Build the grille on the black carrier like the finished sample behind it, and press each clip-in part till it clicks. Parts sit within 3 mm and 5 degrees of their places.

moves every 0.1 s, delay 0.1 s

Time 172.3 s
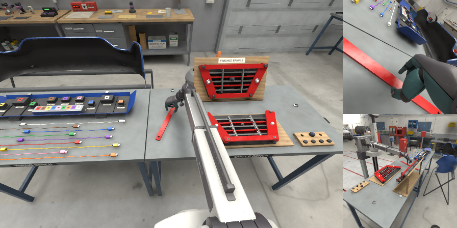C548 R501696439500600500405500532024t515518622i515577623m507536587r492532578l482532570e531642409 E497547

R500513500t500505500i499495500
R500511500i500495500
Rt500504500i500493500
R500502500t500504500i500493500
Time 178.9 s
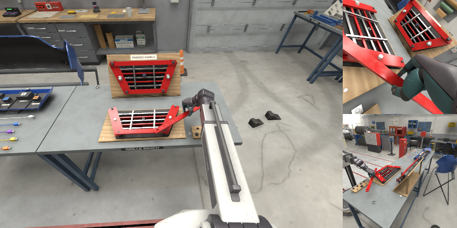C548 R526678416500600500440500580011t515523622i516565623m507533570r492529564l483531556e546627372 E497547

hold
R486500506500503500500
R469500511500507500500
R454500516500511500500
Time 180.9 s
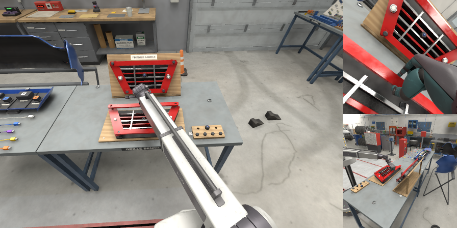C548 R454683441500600500493500600011t515523622i516565623m507533570r492529564l483531556e472631392 E497547

hold
hold
hold
hold
hold
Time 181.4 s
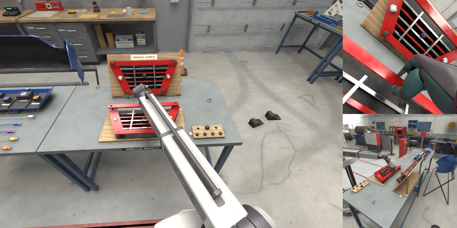C548 R454683441500600500493500600011t515523622i516565623m507533570r492529564l483531556e472631392 E497547

R501501499499501500500
R502503497498501501500
hold
hold
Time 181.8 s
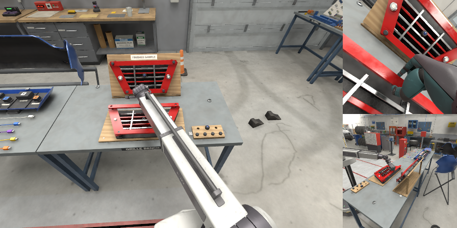C548 R454684440499600499494501600011t515523622i516565623m507533570r492529564l483531556e472632392 E497547

R501500500
hold
hold
hold
hold
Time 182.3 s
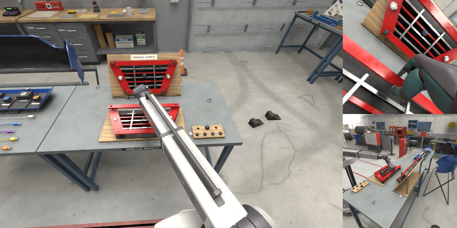C548 R454684440499600498494501600011t515523622i516565623m507533570r492529564l483531556e472632392 E497547

hold
hold
R501500501500500499500
R501501501
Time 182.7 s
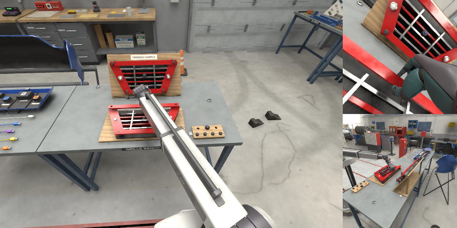C548 R454684440499600498494501600011t515523622i516565623m507533570r492529564l483531556e472632392 E497547

R501502501500500499500
R501502500
R501503500
R501503500
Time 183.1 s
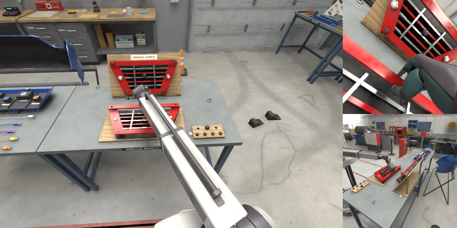C548 R454685440501600499494502600011t515523622i516565623m507533570r492529564l483531556e472633392 E497547

hold
hold
hold
R501501501
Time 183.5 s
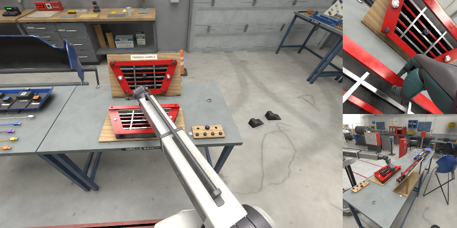C548 R454686440501600499494501600011t515523622i516565623m507533570r492529564l483531556e472634392 E497547

R501502501
R501502500
R501502500
hold
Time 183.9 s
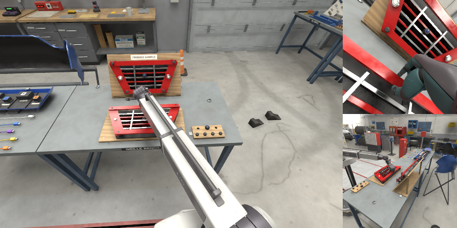C548 R454687440501600499494501600011t515523622i516565623m507533570r492529564l483531556e472634392 E497547

hold
hold
R501500500t501507499i500495499r500500499
Rt501500500i500501500r500500501
Rt500499500r499500500
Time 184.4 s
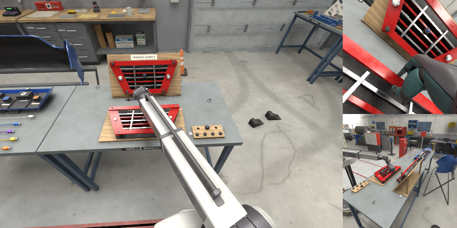C548 R454688440501600499494501600012t515522622i516565623m507533570r492529564l483531556e472635392 E497547

Rr500500499
Rt500499500i500501500r500500499
hold
Rt500496499i500505500m500500501r500500501
Rt500494500i500511500m500502505r499501505l499501504
Ri499509500m500501510r499501506l500500506
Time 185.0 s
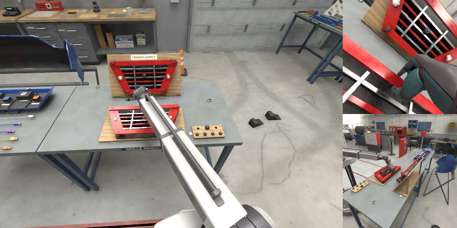C548 R454688440501600499494501600016t516520622i516568623m507533571r492529565l483531557e472635392 E497547

Rt499498500m500500509l500500510
R504495499t500502500i500501500m500502509r500500506l500500506
R510484497t500503500m499502507r500500505l499501504
R524480492t500503500i500499500m499501503r500501503l500501502
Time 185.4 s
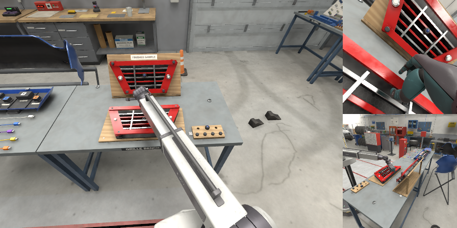C548 R455687440501600499494501600025t515516622i515577623m507534581r492530573l482531565e472634391 E497547

R544488485t500502500m500501503r500502503l500501505
R558497480
R563500478l500500502
R563501478500500500500l500500501
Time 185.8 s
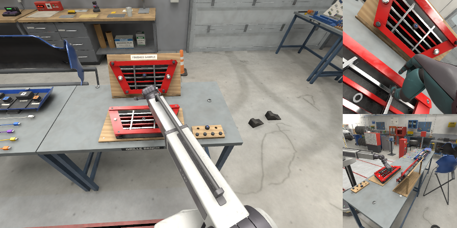C548 R472681434501600499494501600023t515518622i515576623m506536586r492531577l482532570e488629385 E497547

R563501478
R562501478
R562501478
R562500478
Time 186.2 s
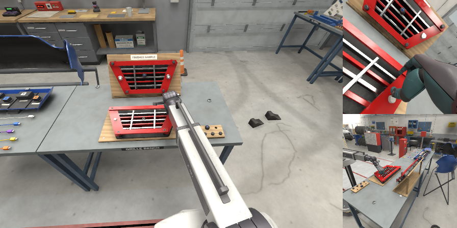C548 R499682424500600499494501600023t515519622i515576623m507536587r492531578l482532570e512630373 E497547

R563500478
R563500478
R562501478
R562501479
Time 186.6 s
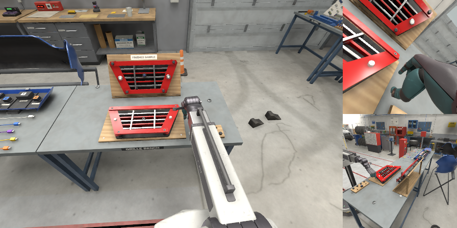C548 R526682414500600499494501600023t515519622i515576623m507536587r492531578l482532570e535630362 E497547

R561500479
R556504481
R547511484
R532517489
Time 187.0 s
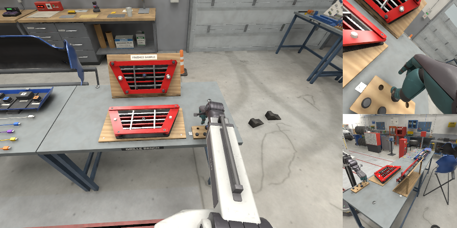C548 R552683405500600500494500600022t515519622i515576623m507536587r492531578l482532570e556630353 E497547

R517521495500500500500
R506518499
hold
R500502501
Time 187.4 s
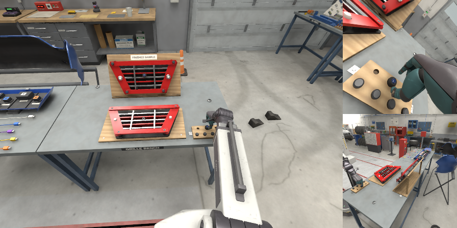C548 R561690402499600500494500600022t515519622i515576623m507536587r492531578l482532570e563636350 E497547

hold
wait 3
R500501501
hold
hold
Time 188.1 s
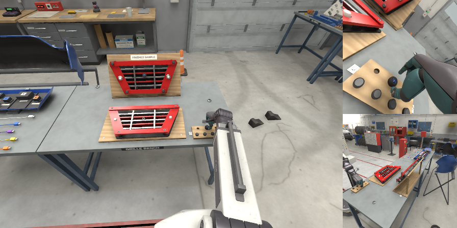C548 R561691402500600500494500600022t515519622i515576623m507536587r492531578l482532570e563637350 E497547

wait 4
R500507501
R499513501t500501500i500497500
R499513501t500505500i500494500
R500510500i500494500
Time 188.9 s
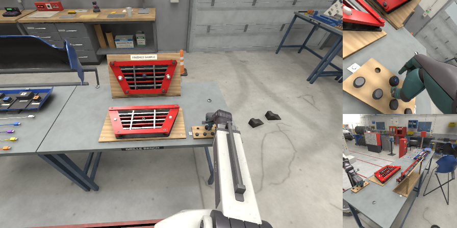C548 R561694402500600500494500600022t515519622i515575623m507536587r492531578l482532570e563639350 E497547

R500506500t500504500i500493500
Rt499504500i500493499
Rt500504500i500498500
Rt500504500
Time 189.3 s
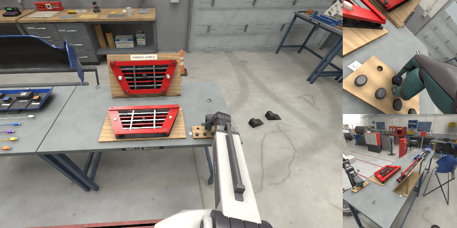C548 R561697402500600500494500600013t515524622i515568623m507536587r492531578l482532570e562642350 E497547

Rt500505500
Rt501504499i501494499m500500499
R501501501t501509497i502487498m500499496r500499496l501499497
Rt501514495i502482496m500498496l502499496
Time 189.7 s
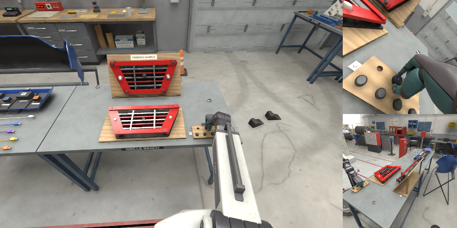C548 R561697402500600500494500600011t515527622i515569623m507536587r492531578l482532570e562641350 E497547

Rm500498496r500499496
Rt501515495m500498496r500499496l502500496
R500497500m500498496r500499496l501500496
R499484500m500499496r500499496l501499496
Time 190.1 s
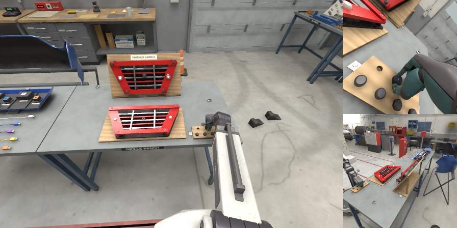C548 R561697402500600500494500600008t515527622i515567623m507534582r492530573l483531565e563642350 E497547

R495470501t501514496m500499496r500499496l501499496
R479464504m500499496r500499496l501500496
R461466507m500499496r500499496
R447478509m500499496r500499496l500500498
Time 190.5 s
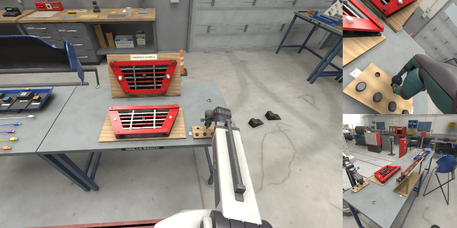C548 R557686402500600500494500600008t515527622i515567623m507533577r492529569l483530560e559633350 E497547

R439492510
R436498511501500500500m500500497r500500497l500500499
R435499511
R435499511
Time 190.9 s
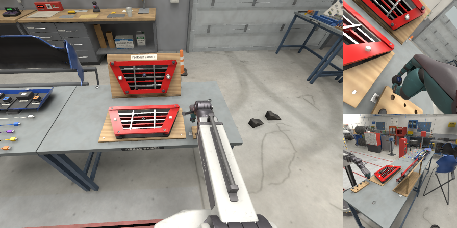C548 R531680406501600500494500600007t515527622i515567623m507532573r492528565l483530557e538628354 E497547

R436499511m500500498r499501498
R437498510
R437498510
R436498511501500501500
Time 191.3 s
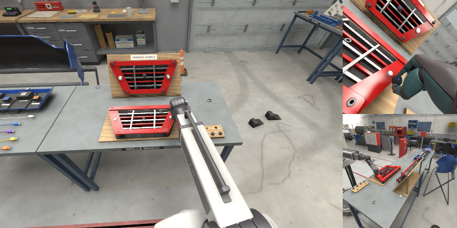C548 R502679410501600500494500600007t515527622i515567623m507532570r492529564l483531557e515627359 E497547

R437499511
R437498510
R439499510
R448506509
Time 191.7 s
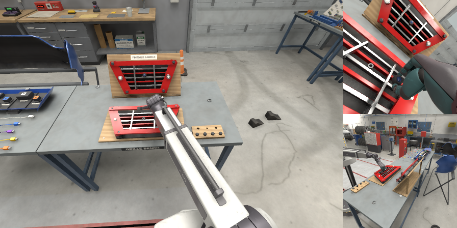C548 R474678414501600501494499600007t515527622i515567623m507532570r492529564l483531557e490627364 E497547

R460513507
R477518504
R492520502
R499512500
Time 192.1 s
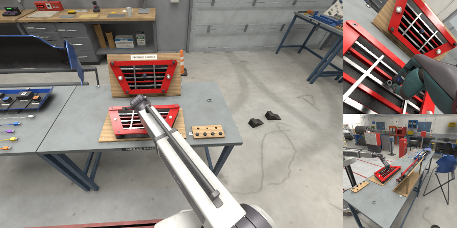C548 R456683417501600501494499600007t515527622i515567623m507532570r492529564l483531557e475631368 E497547

R501504500
hold
R501500501500500501500
hold
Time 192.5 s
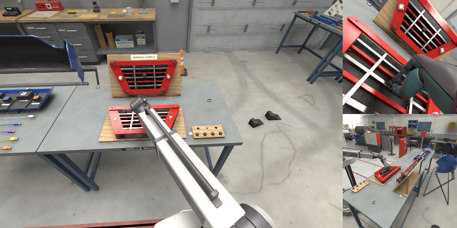C548 R455687417501600501494499600007t515527622i515567623m507532570r492529564l483531557e474634368 E497547

hold
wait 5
R502499500
hold
hold
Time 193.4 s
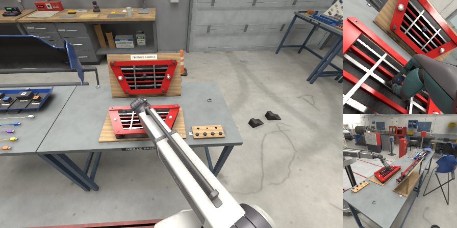C548 R455686417500600501494499600007t515527622i515567623m507532570r492529564l483531557e475634368 E497547

hold
R501500501499500501500
R501501502497500502500
R502503502
R502504501
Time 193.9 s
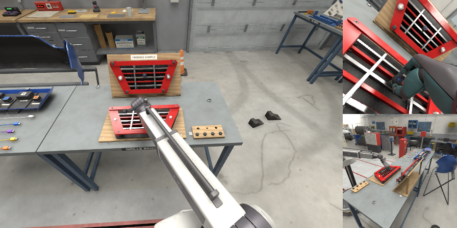C548 R455687417499600499494501600007t515527622i515567623m507532570r492529564l483531557e475634369 E497547

R501504500
R501503501
R501502501
hold
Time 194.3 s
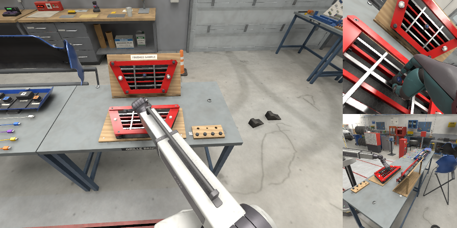C548 R456688417498600499494501600007t515527622i515567623m507532570r492529564l483531557e475635370 E497547

hold
hold
R501501501
R501502501t500511497i502488498r500500499
R501503500t500504499i501496499
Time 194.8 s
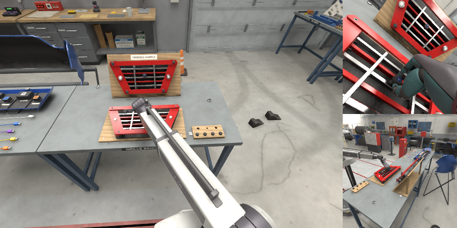C548 R456689417498600499494501600007t515527622i515567623m507532570r492529564l483531557e475636370 E497547

R501503500t500499500i500501500r499500500
Rr499500500
Rt500499500r500500499
Rt500499500i500501500r500500499
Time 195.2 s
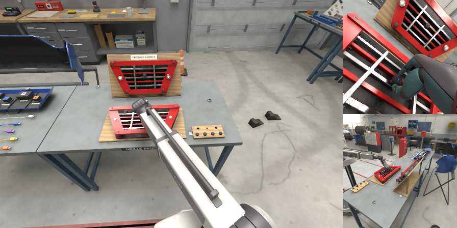C548 R456690417498600499494501600010t515525622i515568623m507532570r492529565l483531557e475637370 E497547

Rt500497500i500503500
Rt500494500i500507500m500500504r500500503l500500503
Rm500501507r500499505l500500505
Rm500500509r500502509l500501510
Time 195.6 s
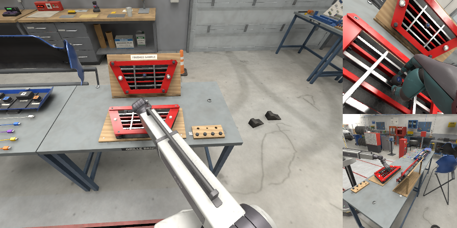C548 R456690417498600499494501600017t515521622i515573623m507532572r492528567l482530558e475637370 E497547

R501496501m499503509l500501506
R501488501m499502507r500501504
R501485504r499501503l500501502
R500489510500500499500m500501503r499501503l500501505
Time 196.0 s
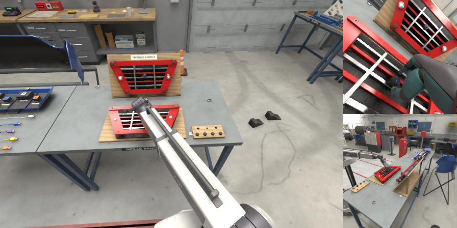C548 R456687417498600499494501600021t515519622i515576623m506534583r492530574l482531565e475635370 E497547

R500495515501500499500m500501503r500501503l500501505
R500500516502500499500m500501503
R500504512501500499500m500501502
R501506506m500501501
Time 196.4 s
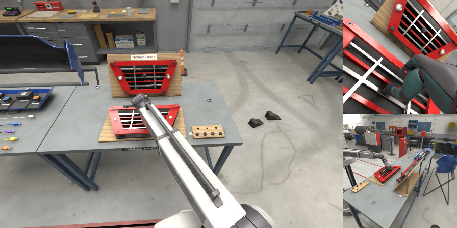C548 R455685423500600500494500600022t515519622i515576623m506535586r492531578l482532570e474633374 E497547

R501506502
R501508501
R501511501
R501514501
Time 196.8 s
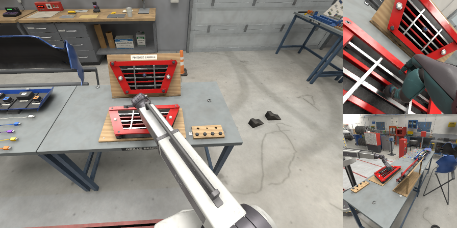C547 R455686425500600500494500600022t515518621i515576623m506536587r492531578l482532570e474634376 E497547

R501515501t499501501
hold
Rt499501502
hold
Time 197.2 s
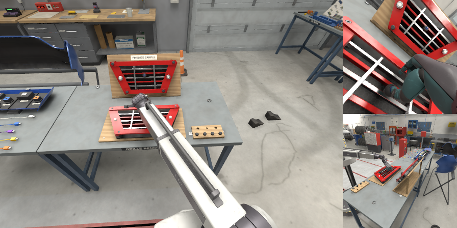C547 R455687425500600498494502600022t515519621i515576623m506536587r492531578l482532570e473634378 E497547

Rt499501503
R501509501t499497503i500503500
R501500501
R501492501t499496502
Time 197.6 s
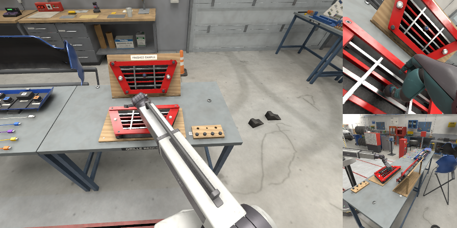C547 R455686425500600498494502600023t515519622i515577623m506536587r492531578l482532570e473634378 E497547

R501486499t498496501
R502485498t500499499
R502492500t501501498
hold
